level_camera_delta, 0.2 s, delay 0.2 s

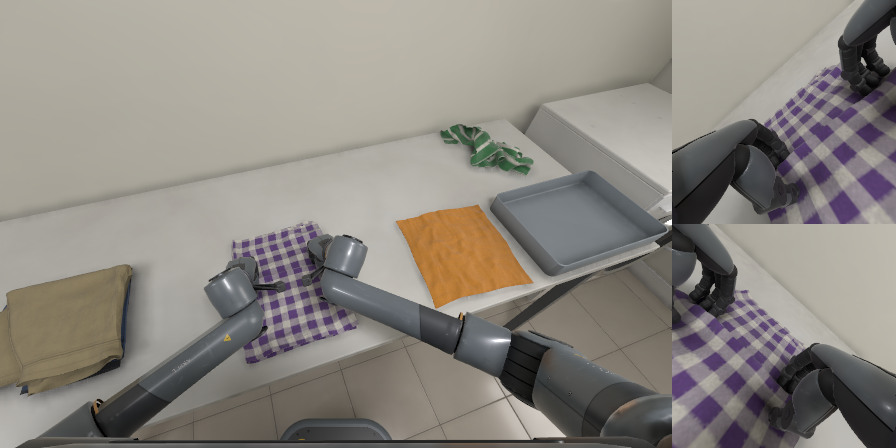R -42 687 401, -1 100 1, -44 -1 90, 31, tips 17 24 123, 26 71 125, 6 73 125, -15 69 121. L -212 687 343, -2 100 0, 28 1 -96, 33, tips 17 -24 123, 26 -73 125, 6 -74 124, -15 -70 121. Base. Head 0 52. Camera 1504, 0 78 62, 100 0 0

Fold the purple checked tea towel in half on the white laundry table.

R502506499500500500492t500507499i500495499m500497499r500496500 L499505500499500500483t501487497i499509498m500506499r500502500 B500500500 E499500
